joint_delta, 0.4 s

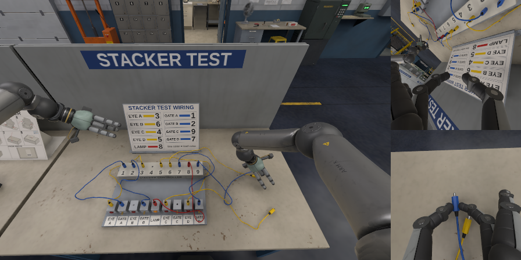R joints 78 19 -128 65 -73 -22 -41, 573 -364 41, 10 -60 -79, -99 -13 -3, 8, tips 0 -13 145, 23 87 141, 0 12 146, -23 95 135. L joints 78 63 -77 68 -69 39 -22, 616 364 314, 22 -72 -65, 61 62 -49, 23, tips 0 21 145, 23 -102 129, 0 -19 147, -23 -99 133. Torso joints 920. Base. Head 0 45. Camera 139 1 789, 70 0 -71, 0 -100 0

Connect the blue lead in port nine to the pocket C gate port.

R569507518592423519557492t500510496i500499501m500486494r500489507 L500500500500500500500501t500500500i500500500m500500500r500497497 B500500500
